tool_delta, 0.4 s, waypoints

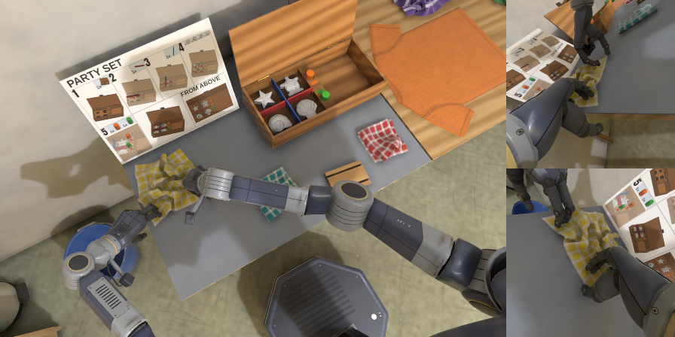R -167 929 233, 11 99 -7, -83 13 54, 30, tips 15 24 124, 24 69 125, 6 70 125, -10 40 66, -21 39 59. L -321 942 142, 14 96 23, -51 27 -82, 61, tips 15 -9 124, 24 -85 126, 6 -85 125, -10 -40 66, -22 -39 59. Base. Camera 946, -1 95 32, 100 1 0

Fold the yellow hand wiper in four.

R513469508501500500501t500500500i500502500m500499500r500500500l500500500 L525518499505500500503t500502500i500499500m500500500r500500500l500500500 B500500500
